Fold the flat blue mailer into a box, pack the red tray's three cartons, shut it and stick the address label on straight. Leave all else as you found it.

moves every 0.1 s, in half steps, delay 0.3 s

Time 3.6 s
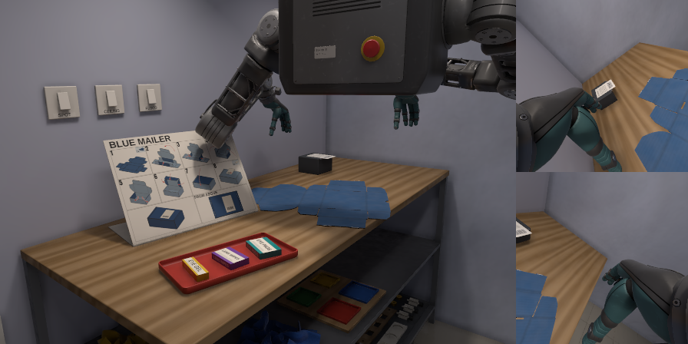C513 R622539591499600499561501579096t515488623i521606624m504606625r487607622e665501501 L520549635500600500438500421096t515512623i521394624m504394625r487393622e468533543

hold
R500494500 L500494500
R500482500e500482500 L500482500e500482500
R500462500e500464500 L500462500e500464500
R500448500e500450500 L500448502e500450502
R500444500e500450502 L500444500e499450504
R500450500e500452502 L500450500e498454502
R500456500e500456500 L500456500e500456500
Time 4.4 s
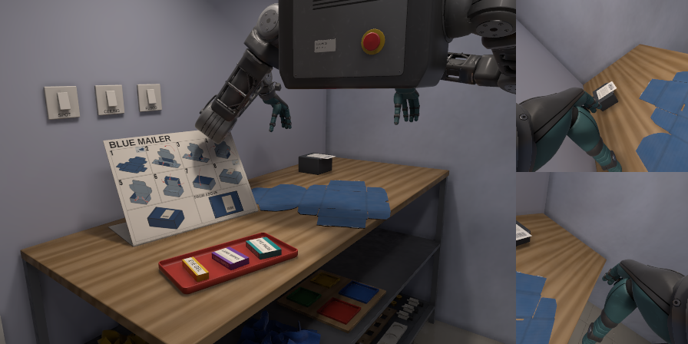C513 R622534591499600500561501579096t515488623i521606624m504606625r487607622e665498501 L520544635500600500438500421096t515512623i521394624m504394625r487393622e468529543

R500464500e500458498 L500464500e502458498
R500476500e500468498 L500474500e501464494
hold
hold
hold
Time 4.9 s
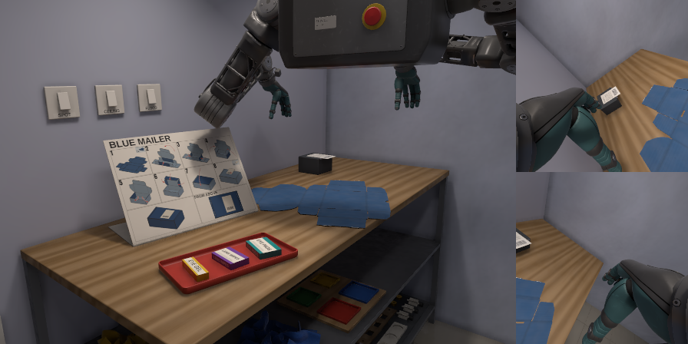C513 R622523592499600500561501579096t515488623i521606624m504606625r487607622e665486501 L520532635500600500438500421096t515512623i521394624m504394625r487393622e468518543

hold
hold
L500500500
R504502499
R509512494502496498500
R520526486501490496500
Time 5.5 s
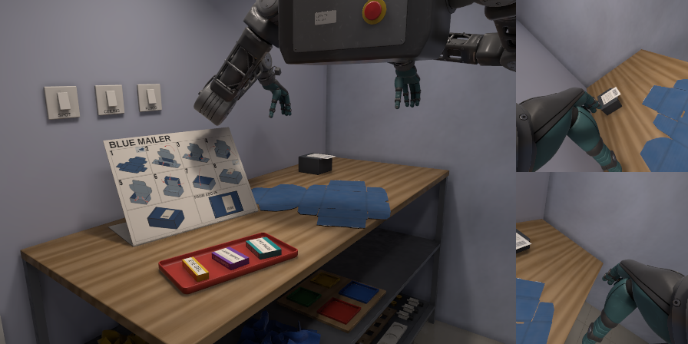C513 R622522591499600499561501579096t515488623i521606624m504606625r487607622e665484501 L520532635500600500438500421096t515512623i521394624m504394625r487393622e468515543

R528540476501486494500
R536550468501482494500e539508451
R540564455501476494500e546508437
R543572442501472494500e549510422
R540580426500468492500e549514410
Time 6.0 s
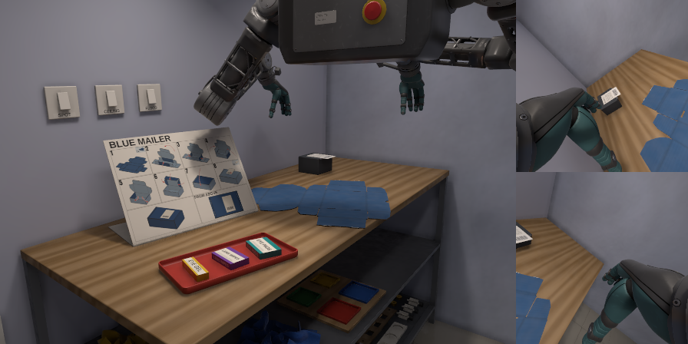C513 R627528588503600500555498583096t515488623i521606624m504606625r487607622e668486496 L520532635500600500438500421096t515512623i521394624m504394625r487393622e468515543

R533582412499466494500e547508402
R526584397497464496500e544504397
R517578386496464499500e539498392
R508572380494464501500e533494391
R497562378495466503500e525488395
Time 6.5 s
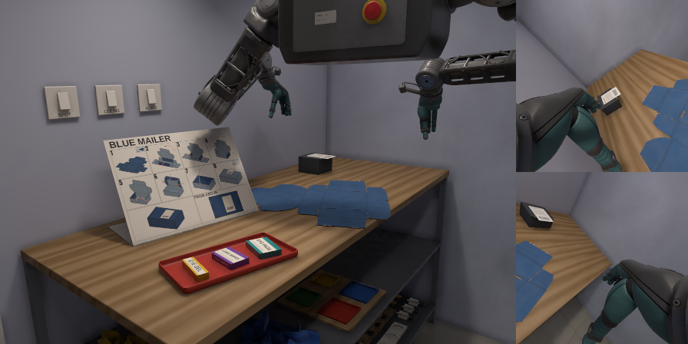C513 R636547571508600502531495595096t515488623i521606624m504606625r487607622e680488477 L520532635500600500438500421096t515512623i521394624m504394625r487393622e468515543

R490552382495468505500e520484400
R483540387495472507500e514482409
R479528400498476509500e508480423
R481518416498480509500e505480434
R483510436497484507500
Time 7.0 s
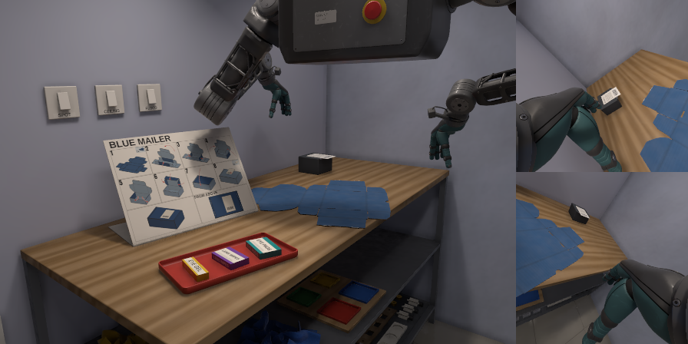C513 R636563541506600501502499600096t515488623i521606624m504606625r487607622e687486450 L520532635500600500438500421096t515512623i521394624m504394625r487393622e468515543

R487506456499490504500
R491504477
R496502491500498502500
hold
R502500502
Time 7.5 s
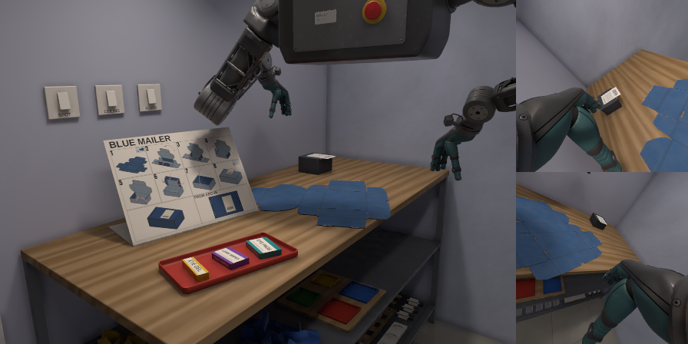C513 R632566524501600500488500599096t515488623i521606624m504606625r487607622e688482435 L520532635500600500438500421096t515512623i521394624m504394625r487393622e468515543

hold
hold
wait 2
L504500501
L515500501500502500500
L527500501502504498500
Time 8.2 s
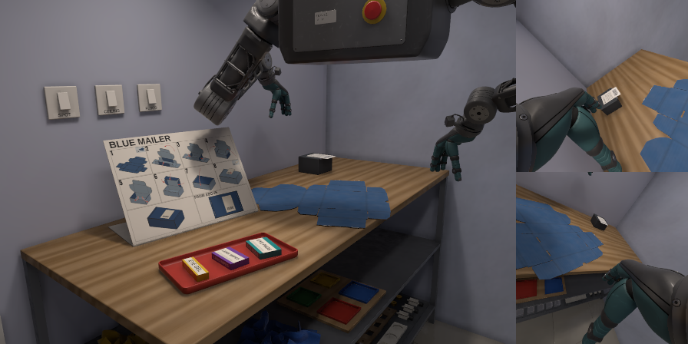C513 R632566524500600500487500599096t515488623i521606624m504606625r487607622e688482434 L520532635500600500438500421096t515512623i521394624m504394625r487393622e468515543

L539498500502504498500
L549498500502506498500
L563496499504508497500
L573498497504508497500e511500524
L582496493503510495500e512498528
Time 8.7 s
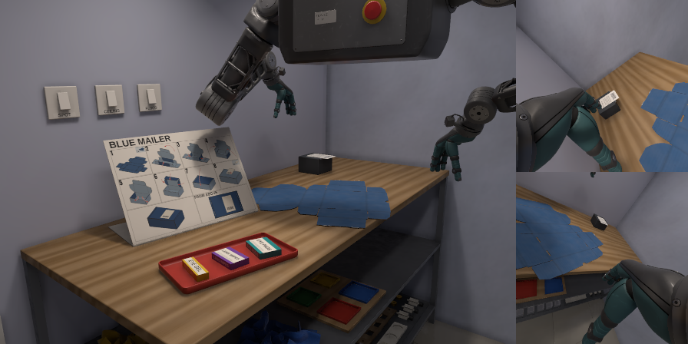C513 R632566524500600500487500599096t515488623i521606624m504606625r487607622e688482434 L526532635501600500437501423096t515512623i521394624m504394625r487393622e469516544

L590496491503512495500e515496534
L599494486505512495500e519498535
L606494480505514495500e520496537
L608494471507516494500e522494536
L610492467507516494500e522492538
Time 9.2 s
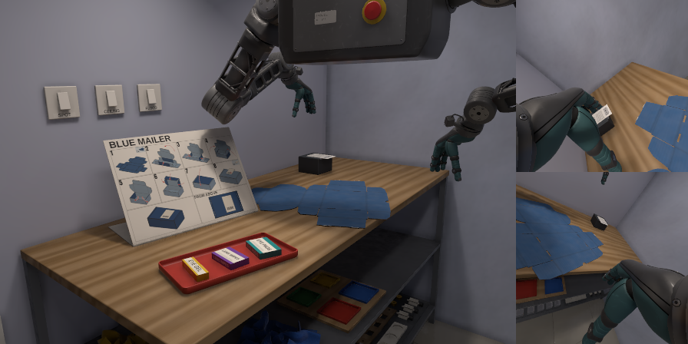C513 R632566524500600500487500599096t515488623i521606624m504606625r487607622e688482434 L546531634504600503430505429096t515512623i521394624m504394625r487393622e472516551

L610494459507516494500e523490540
L611496453505518495500e523488542
L607500445505518497500e522484545
L602502438507518496500e521482543
L592506432507520496500e519480541
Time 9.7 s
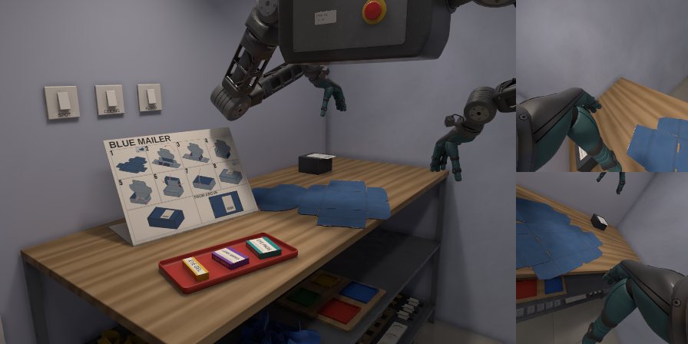C513 R632566524500600500487500599096t515488623i521606624m504606625r487607622e688482434 L573529626509599508422512439096t515512623i521394624m504394625r487393622e478514561

L585510425505520497500e518478539
L574516423504520497500e518476539
L565520421504520497500e516474538
L553526420504520499500e514472536
L541530420502518500500e512468536
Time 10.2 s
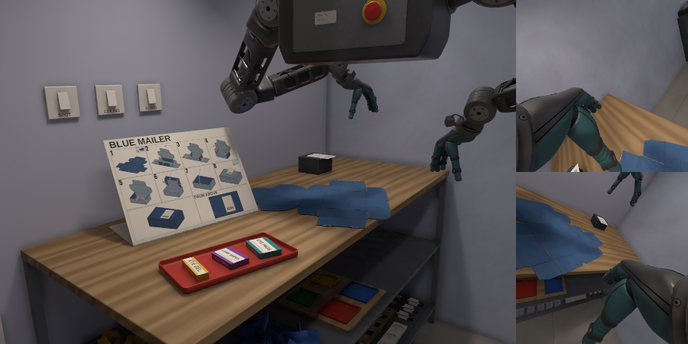C513 R632566524500600500487500599096t515488623i521606624m504606625r487607622e688482434 L597531609512599511413516453096t515512623i521394624m504394625r487393622e483509571

L529536423500518502500e509468533
L518542427500518502500e508468531
L506544429499516504500e506466529
L496546433499514504500e504466528
L487546439497514505500e503466524
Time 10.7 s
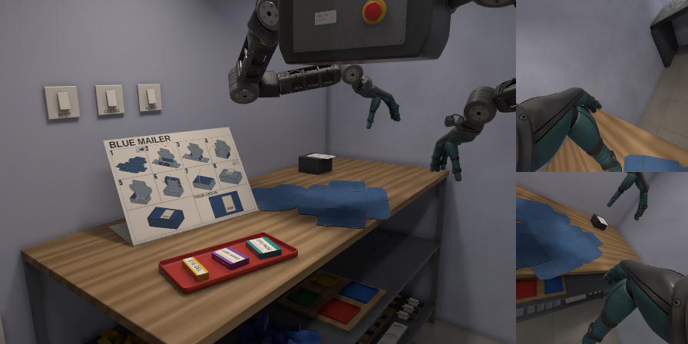C513 R632566524500600500487500599096t515488623i521606624m504606625r487607622e688482434 L608538589514598511407517469096t515512623i521394624m504394625r487393622e487502580

L480548445497512505500e500468520
L473546450495510507500e500470518
L468546456495510507500e499470516
L465542460495508507500e497472515
L462540465495506507500e497472513
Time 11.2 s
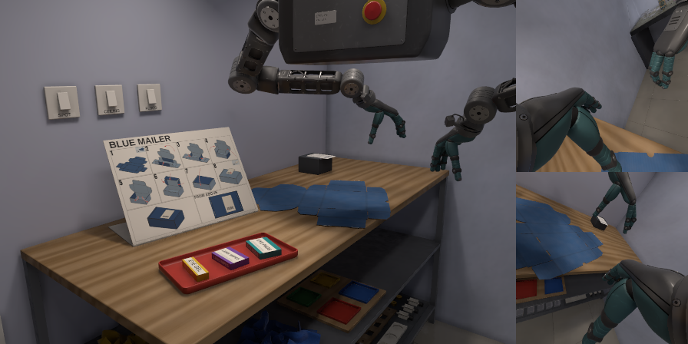C513 R632566524500600500487500599096t515488623i521606624m504606625r487607622e688482434 L605550574511599509403513480096t515512623i521394624m504394625r487393622e488494587

L462536467495506507500e497474513
L464534473495506507500e496476511
L465530479495504507500e496480509
L467526480495502505500e495482507
L470522484495502505500e495486505
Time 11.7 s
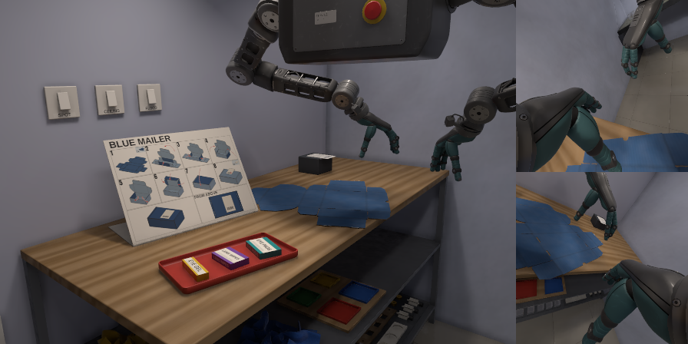C513 R632566524500600500487500599096t515488623i521606624m504606625r487607622e688482434 L596560564506600504401506486096t515512623i521394624m504394625r487393622e487487590

L475516487497502505500e495488503
L480512490497502505500e496490503
L486508493e498492502
L491506496e500496502
hold
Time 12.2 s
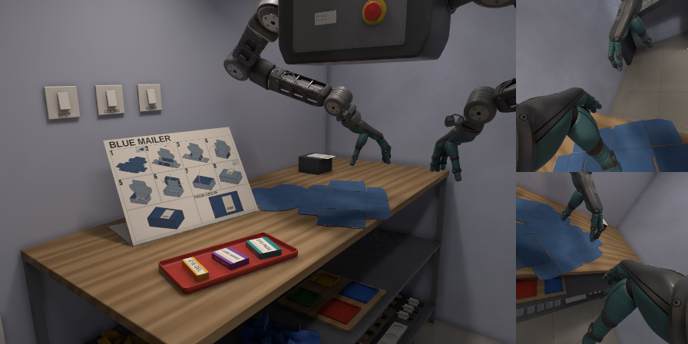C513 R632566524500600500487500599096t515488623i521606624m504606625r487607622e688482434 L588565560501600501401501487096t515512623i521394624m504394625r487393622e486483592

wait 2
L500502500 B500500501
B502500505
B504500512
B507500519
B510500527
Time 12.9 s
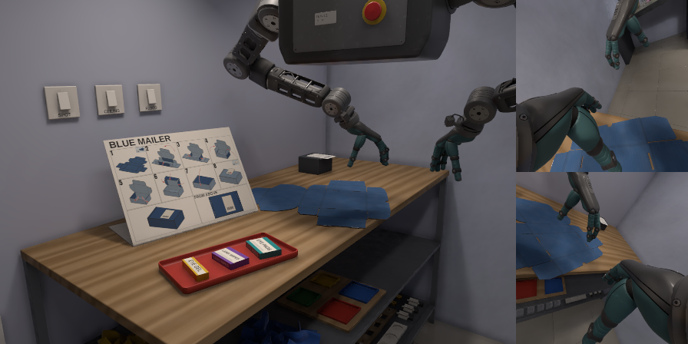C513 R632566524500600500487500599096t515488623i521606624m504606625r487607622e688482434 L586566559500600500401500488096t515512623i521394624m504394625r487393622e486482592

B514499534
B517499542
B519498548
B522497554
B525496560
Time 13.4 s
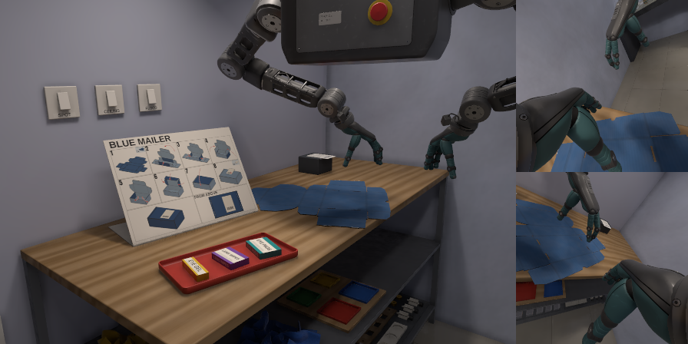C513 R630566532500600500480500598096t515488623i521606624m504606625r487607622e694482447 L582566564500600500402500481096t515512623i521394624m504394625r487393622e480482590

B528495566
B531493571
B533490576
B535488580
B537485583
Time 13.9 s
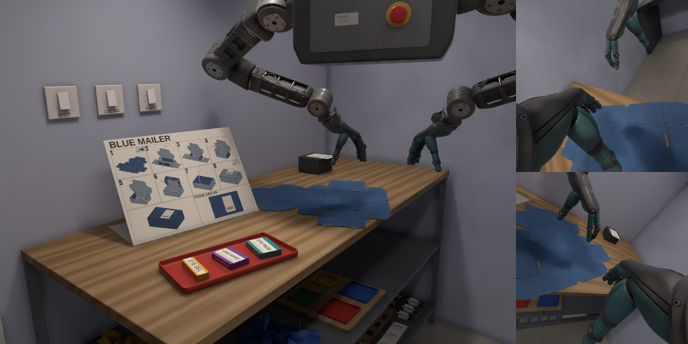C513 R626566553500600500462500592096t515488623i521606624m504606625r487607622e705482482 L573566575500600500407500462096t515512623i521394624m504394625r487393622e468482581

B538482586
B538479588
B538476590
B537473591
B536470592
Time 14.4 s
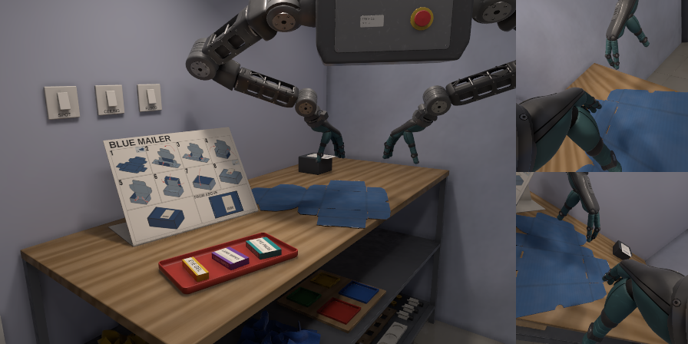C513 R618566582500600500438500578096t515488623i521606624m504606625r487607622e713482534 L561566588500600500422500438096t515512623i521394624m504394625r487393622e458482564

B534468592
B532467592
B529466590
B525465588
B521465585
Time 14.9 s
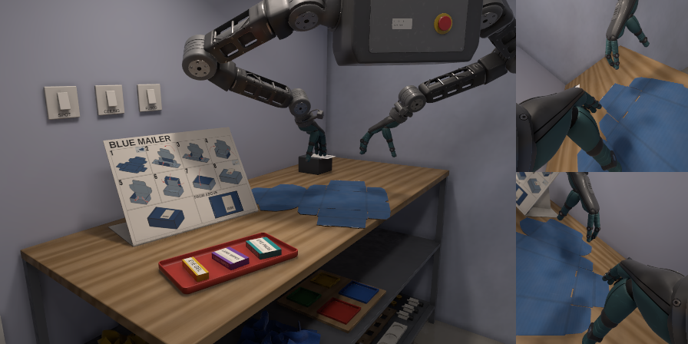C513 R606566607500600500416500555096t515488623i521606624m504606625r487607622e711482592 L550566596500600500445500417096t515512623i521394624m504394625r487393622e459482541

B519466582
B516467578
B513469574
B510471570
B507474565
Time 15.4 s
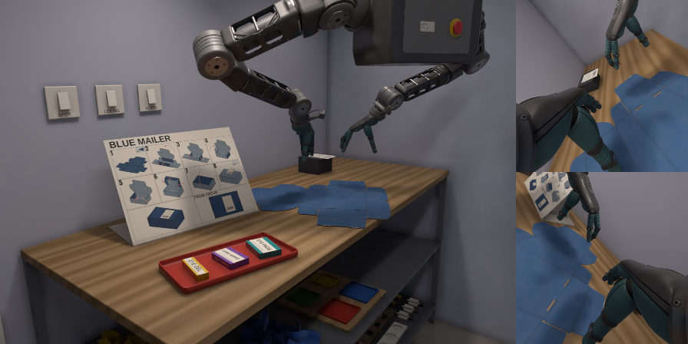C513 R593566623500600500404500527096t515488623i521606624m504606625r487607622e697482641 L543566595500600500472500404096t515512623i521394624m504394625r487393622e472482516

B505477559
B504480552
B503482546
B502485539
B501488532
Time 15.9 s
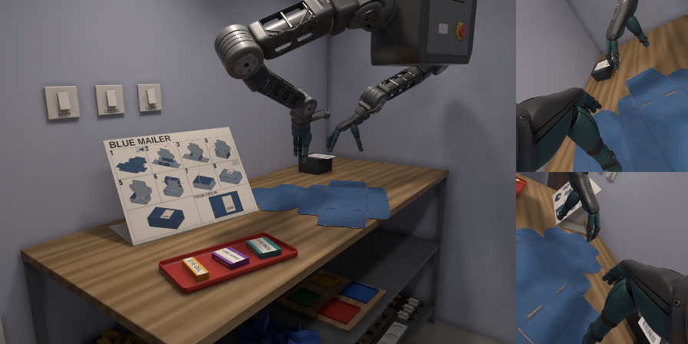C513 R582566629500600500400500504096t515488623i521606624m504606625r487607622e680482670 L540566590500600500496500400096t515512623i521394624m504394625r487393622e491482496

B500491525
B500493517
B500496510
hold
hold
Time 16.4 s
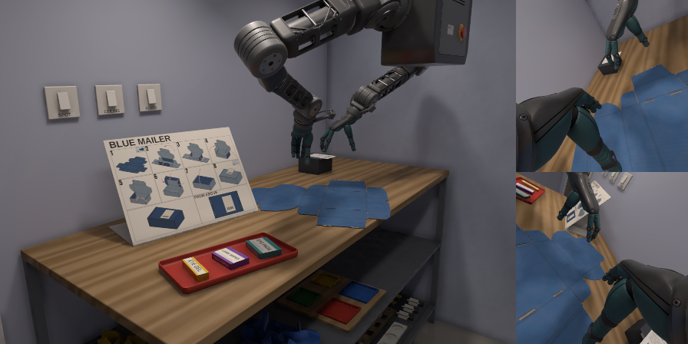C513 R576566629500600500400500491096t515488623i521606624m504606625r487607622e668482683 L540566585500600500509500400096t515512623i521394624m504394625r487393622e503482486

hold
hold
hold
hold
R462516496499492506500t500504501i500496501m500495500r500495500 L481520465508498500500t500496501i500504501m500505500r500505500
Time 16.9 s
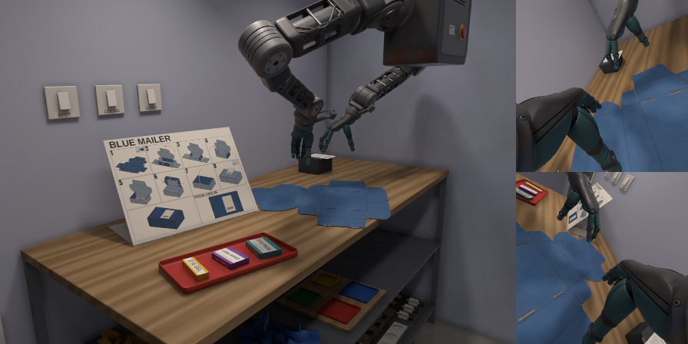C513 R576566629500600500401500489096t515488623i521606624m504606625r487607622e666482685 L540566584500600500511500401096t515512623i521394624m504394625r487393622e505482485

R427532491498484511500t500512501i500488501m500488500r500488500 L461540430515498503500t500489501i500512501m500512500r500512500
R403540483495480515500t500510501i500486501m500488500r500488500 L447556401519496502500t500488501i500514501m500512500r500512500
R405538485495480515500t500512500i500489500m500488500r500488500 L450552406519498502500t500488500i500511500m500512500r500512500
R415536493497482513500t500512500i500489500m500488500r500488500 L459552421517498503500t500488500i500511500m500512500r500512500
R423532494498484511500t500512500i500489500m500488500r500488500 L466548434515498503500t500488500i500511500m500512500r500512500
